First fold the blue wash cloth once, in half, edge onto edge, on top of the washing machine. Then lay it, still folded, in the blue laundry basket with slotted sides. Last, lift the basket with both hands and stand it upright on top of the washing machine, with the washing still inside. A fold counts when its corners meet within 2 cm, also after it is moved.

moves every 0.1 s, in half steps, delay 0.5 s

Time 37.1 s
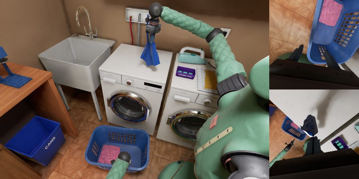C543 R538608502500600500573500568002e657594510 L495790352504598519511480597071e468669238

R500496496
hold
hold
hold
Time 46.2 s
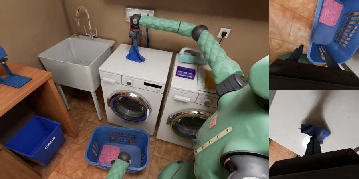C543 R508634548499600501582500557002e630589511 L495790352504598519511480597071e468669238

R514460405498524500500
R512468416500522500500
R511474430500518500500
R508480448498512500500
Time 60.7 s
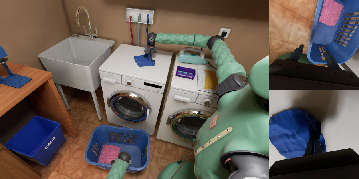C543 R546671548500600500597500522004e665607509 L495790352504598519511480597071e468669238

R536488458
R528482457500500500512e523514489
R515460471e506508496
R499440488500500500518e488496505
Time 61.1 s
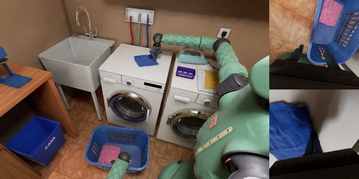C543 R557671544500600500597500522004e677611505 L495790352504598519511480597071e468669238

R468442497e457480518
R440452503500500500504
R414460508500500500500
R404468508500500500503
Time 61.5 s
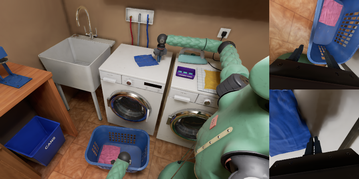C543 R565668536500600500597500522010e686614502 L495790352504598519511480597071e468669238

R404470506500500500500
R414472504e405458520
R436478503e427464513
R460482502
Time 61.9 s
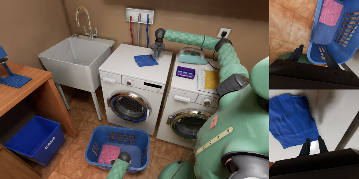C543 R552656537500600500597500522026e675609506 L495790352504598519511480597071e468669238

R482490501
hold
R502496498
hold
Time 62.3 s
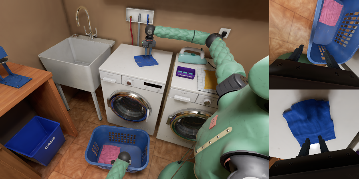C543 R535652539500600500597500522029e660603510 L495790352504598519511480597071e468669238

hold
hold
hold
hold
hold
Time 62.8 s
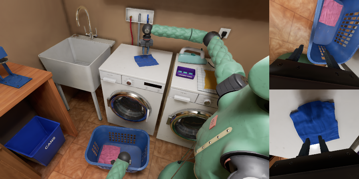C543 R531651539500600500597500522029e655600511 L495790352504598519511480597071e468669237

R514496505500500500505
R523496513500498500516
R539498524 L502498500
R551498532500496500515
R560500541500494500500
R564500545500494500511
R560500541500496500500
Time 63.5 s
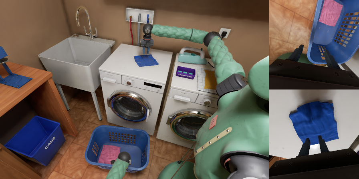C543 R533651540500600500597500523033e656601510 L495790352504598519511480597071e468669238

R554498536502496500504
R543496526502496500500
R525496513
R512498507
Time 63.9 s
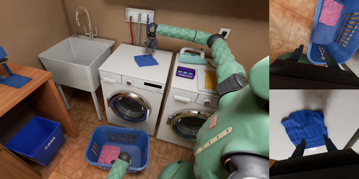C543 R544651549500600499597500526069e663604509 L495790352504598519511480597071e468669238

hold
hold
hold
R502494496
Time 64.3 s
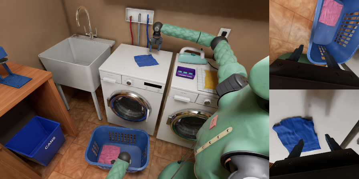C543 R555652556500600500596500529074e671607507 L495790352504598519511480597071e468669238

hold
R500494496 L500496498
R498494496
hold
L500498498
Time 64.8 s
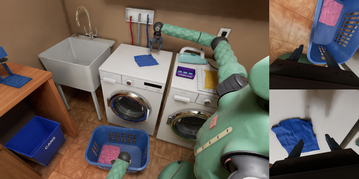C543 R555652557500600500596500529074e672608507 L495790352504598519511480597071e468669238

hold
R500496498500498500496
R498496500500492500500
R494496502500484500490
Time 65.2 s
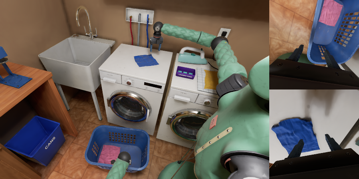C543 R555652556500600500596500529074e672608507 L495790352504598519511480597071e468669238

R486498505500470500500
R477498511500454500489
R471498517500442500500
R469500517500436500491e452478510
R469500517500432500500e452476510
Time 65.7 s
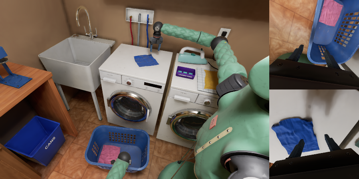C543 R555652557500600500594500533061e671608507 L495790352504598519511480597071e468669237

R469498519502432500494
R469500519502432500500
R467500519500432500497
R467498519500432502500
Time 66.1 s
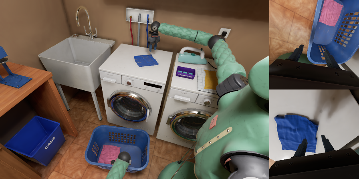C543 R549652560500600499576500565040e666606509 L495790352504598519511480597071e468669237

R469500517500434502500
R471498515502438500500e448484506
R475498513502446500500
R484494509502462500500
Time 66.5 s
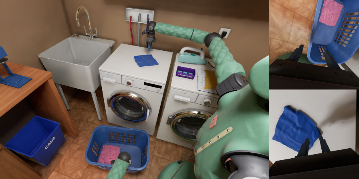C543 R541653565501600500527500596031e655602511 L495790352504598519511480597071e468669238

R492496504500478500500
R496496500500490500500
hold
hold
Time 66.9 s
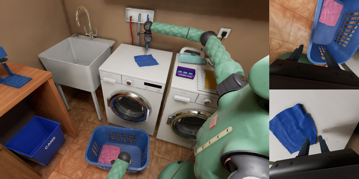C543 R535654569500600500486500599031e649600511 L495790352504598519511480597071e468669237

hold
hold
hold
R502496498
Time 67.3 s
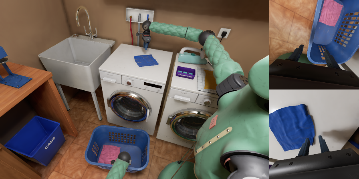C543 R533654570500600500471500596031e646599512 L495790352504598519511480597071e468669237

hold
R502496498
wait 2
R502510496
R502526494
R502544494
R502556494
R502552494
R502538496e482500501
R502528496e482498501
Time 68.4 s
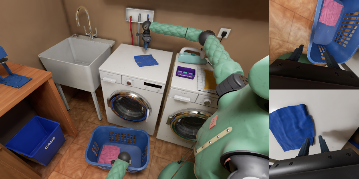C543 R533655570500600500471500596031e646599512 L495790352504598519511480597071e468669237

R500518496500500502491
R502510496
R502502496500500500483
R502502494
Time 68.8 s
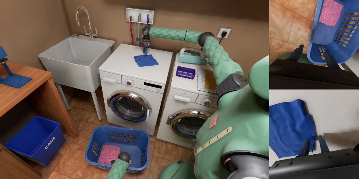C543 R533667570501600500472500596031e646602512 L495790352504598519511480597071e468669237

R502502496502500500493
R502502494
R502502494500500500495
hold
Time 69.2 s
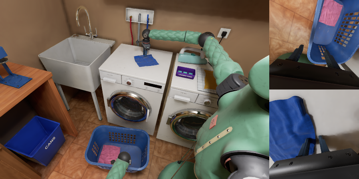C543 R533672569500600500472500596029e646602512 L495790352504598519511480597071e468669238

R502502494
hold
R502502494
hold
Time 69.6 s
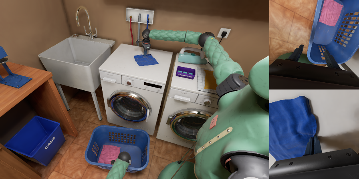C543 R534672569500600500472500596004e647602512 L495790352504598519511480597071e468669238

hold
hold
R504492490
R507478482
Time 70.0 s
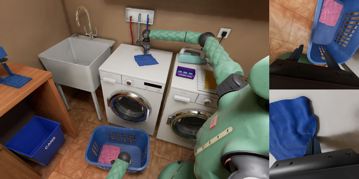C543 R534672568500600500471500596002e647602512 L495790352504598519511480597071e468669238

R509454472
R512436458
R516436445
R519448435
R523466425
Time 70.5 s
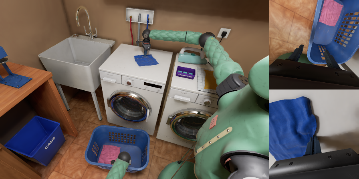C543 R534671567500600500472500596002e648603512 L495790352504598519511480597071e468669238

R526486419
R523506425
R521522431
R517536443
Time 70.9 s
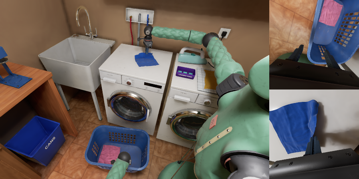C543 R537659558500600500472499596002e654602511 L495790352504598519511480597071e468669237

R514542457
R509534470
R507524480
R503512488
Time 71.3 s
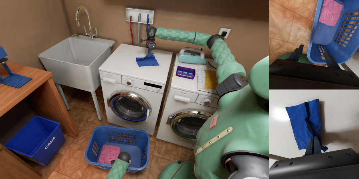C543 R542659542500600500472499596002e664605509 L495790352504598519511480597071e468669238

hold
hold
hold
R504492490
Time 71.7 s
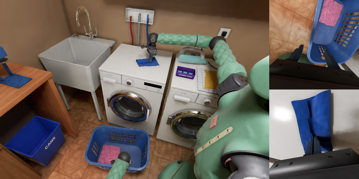C543 R544667533500600500472500596002e668608508 L495790352504598519511480597071e468669238

R507490480
R507492470
R508496466
R505502468
R503506478
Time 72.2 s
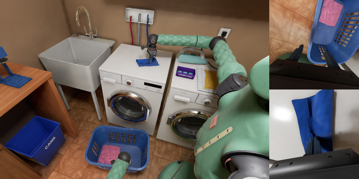C543 R544668533500600500472500596002e669608508 L495790352504598519511480597071e468669238

R503504488
hold
hold
hold
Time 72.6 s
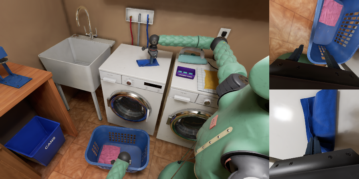C543 R546668527500600500471500596002e671609507 L495790352504598519511480597071e468669238

hold
hold
hold
hold
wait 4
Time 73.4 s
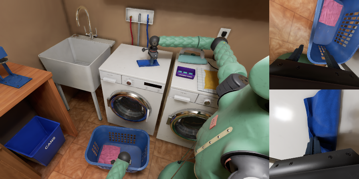C543 R546669525500600500472500596002e672609507 L495790352504598519511480597071e468669238

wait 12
R500486506
R497472516
R494458534
R492450552
R489454570
R486464581e454478510
R486484583e450476510
R486498583502502500500
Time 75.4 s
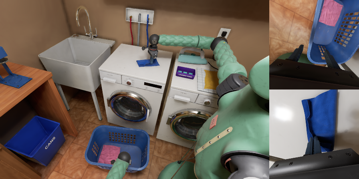C543 R545666528500600500471500596002e671609507 L495790352504598519511480597071e468669238

R489514576502506500500
R489524570502510500500
R491532558502512500500
R492534550502512500500
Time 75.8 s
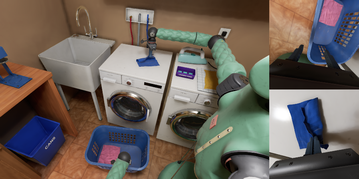C543 R543658544500600499471501596002e666606509 L495790352504598519511480597071e469669238

R494530538502510500500
R497520526
R499508512
R500498500500502502500
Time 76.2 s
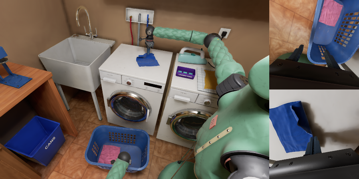C543 R540662560500600499477501597002e657603510 L495790352504598519511480597071e468669238

hold
hold
hold
hold
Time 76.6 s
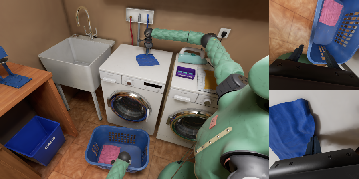C543 R538669569500600500482500598002e652603511 L495790352504598519511480597071e468669237

R502496498500500500513
hold
hold
hold
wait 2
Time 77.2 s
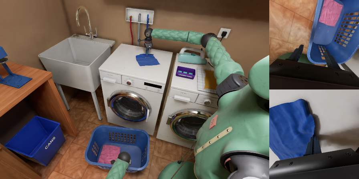C543 R538669568500600500483500598002e652603511 L495790352504598519511480597071e468669237

R500496498502500500509
hold
hold
hold
R502488496
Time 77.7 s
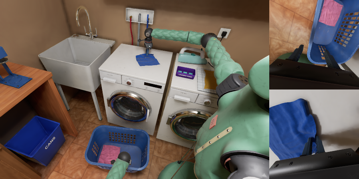C543 R538669569500600500483500598015e652604511 L495790352504598519511480597071e468669237

R502476496
R502458492500500500504
R501442486
R502442466500500500505e496486500
R505456438500498500500
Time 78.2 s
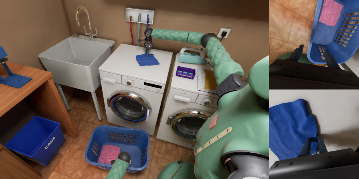C543 R538669569500600500483500598024e652604511 L495790352504598519511480597071e468669237

R506470416
R506480404500498498500
R506484400498496498500
R505488398498496500500
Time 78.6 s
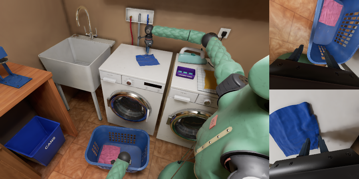C543 R538660566500600500483500598029e653603511 L495790352504598519511480597071e468669237

R504488400
R506486408500496500500
R505488422
R502492448498498500500
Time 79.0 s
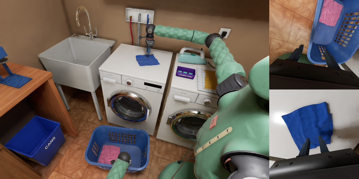C543 R539654548500600501481499598029e660603510 L495790352504598519511480597071e468669237

R501496472
hold
R502496496
hold
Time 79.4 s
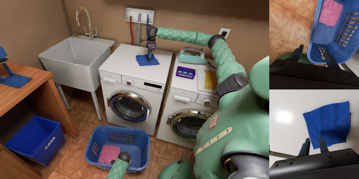C543 R540652528500600501478499598029e665605509 L495790352504598519511480597071e468669237

hold
R502512498
R502530500
R502550502500502500500
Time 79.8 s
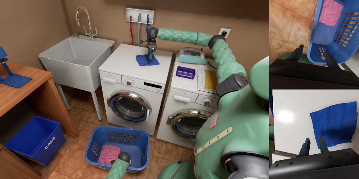C543 R540652523500600500478500597029e666606509 L495790352504598519511480597071e468669238

R504564502e492500500
R504564500500502500500e490498502
R502546498
R500532498
R500522498500500500493
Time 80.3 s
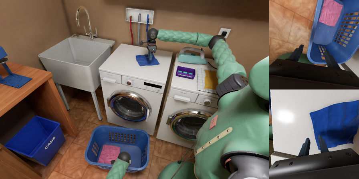C543 R541657523500600500478500598029e666607508 L495790352504598519511480597071e468669238

R500510498
R502502500500500500487
hold
R502502500500500500493
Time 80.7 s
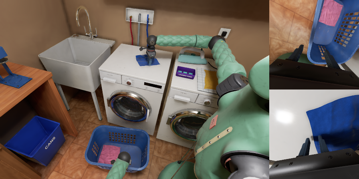C543 R541669524500600500479500598029e667607508 L495790352504598519511480597071e468669238

hold
R502502500500500500495
R500502502
hold
